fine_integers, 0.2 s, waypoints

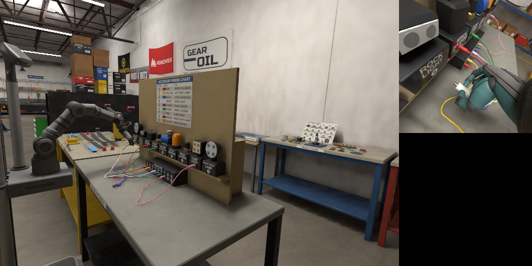R 588 54 1040, 35 21 -91, -1 -97 -23, 4, tips 16 26 91, 16 48 92, 6 38 53. Base. Camera -15 -1456 1383, 63 76 -15, 77 -64 4
58793,5378,103966,-28689,783,-5233,393,1607,2634,9069,1626,4810,9225,554,3764,5254,0,0,0

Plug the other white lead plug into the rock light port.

62103,5371,103741,-28913,1107,-3634,0,1708,3837,8468,1826,3710,8524,553,3714,5319,25,48,0
